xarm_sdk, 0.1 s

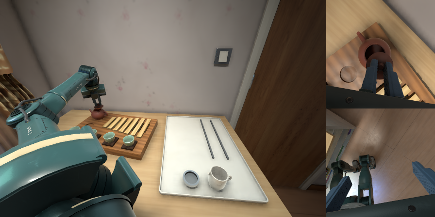R 336 -344 1115, 0 0 -100, 0 -100 0, 110. L 219 820 946, 8 35 -93, 97 -24 0, 13. Base. Head 50 29. Camera 89 69 1269, 57 67 -48, 76 -65 0
right.set_servo_cartesian([335.8, -343.9, 1114.8, -180.0, 0.0, 0.0])
right.set_gripper_position(850)
left.set_servo_cartesian([219.2, 819.7, 945.7, -179.9, -21.4, 76.3])
left.set_gripper_position(98)
base.move(0.0, 0.0, 0.0)
head.move(49.5, 28.7)

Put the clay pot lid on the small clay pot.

right.set_servo_cartesian([335.7, -344.0, 1114.8, -180.0, 0.0, 0.0])
left.set_servo_cartesian([212.6, 839.6, 937.7, -179.7, -22.0, 76.2])
left.set_gripper_position(50)
base.move(0.1, -0.1, 0.0)
head.move(49.6, 28.7)
